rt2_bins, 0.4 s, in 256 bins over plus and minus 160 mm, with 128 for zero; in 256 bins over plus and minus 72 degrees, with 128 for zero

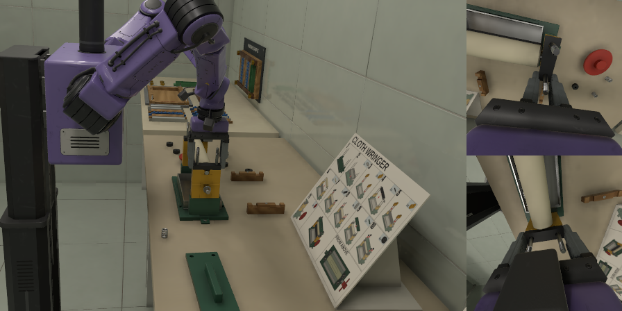R 349 -65 161, 0 1 -100, 100 0 0, 75. L 387 185 159, 0 0 -100, 0 100 0, 23. Base. Camera 146 -1285 605, 21 92 -32, 98 -19 8

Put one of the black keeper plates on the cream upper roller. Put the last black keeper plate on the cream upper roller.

0 128 129 128 128 128 128 13 128 128 128 128 128 128 155 128 128 128
